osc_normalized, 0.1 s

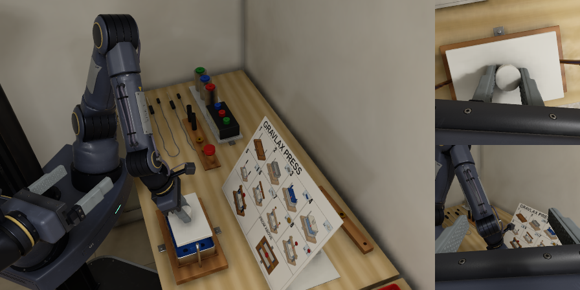R 357 -176 497, 14 99 -7, 97 -13 19, 110. L 408 70 128, 33 16 -93, 43 -90 0, 31. Base. Camera 774 -526 993, -30 68 -67, 93 36 -5

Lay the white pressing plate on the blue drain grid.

[0.000, 0.000, 0.000, 0.000, 0.000, 0.000, -1.00, -0.001, -0.002, -0.008, 0.000, 0.000, 0.000, 1.00, 0.000, 0.000, 0.000]
